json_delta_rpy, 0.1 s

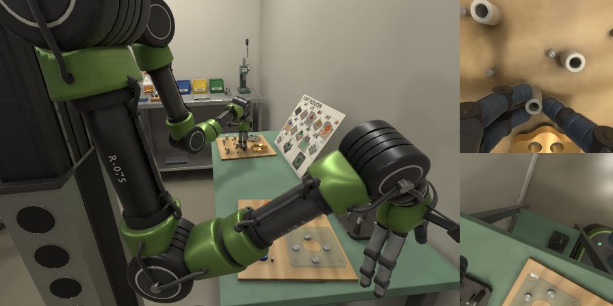R 515 -280 172, 17 -3 -98, -91 -38 -15, 126, tips 0 -75 146, 12 74 147, -12 74 147. L 431 599 37, 0 0 -100, 40 92 0, 8, tips 0 13 146, 12 -12 148, -12 -11 147. Base. Camera 191 -540 515, 13 90 -41, 99 -16 -3

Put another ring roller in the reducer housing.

{"left": {"position": {"x": 0.0, "y": 0.3, "z": 1.7}, "grip": 0.00, "thumb": {"thumb_x": 0.0, "thumb_y": -1.5, "thumb_z": -1.5}, "index": {"index_x": 0.0, "index_y": -0.2, "index_z": -1.1}}}
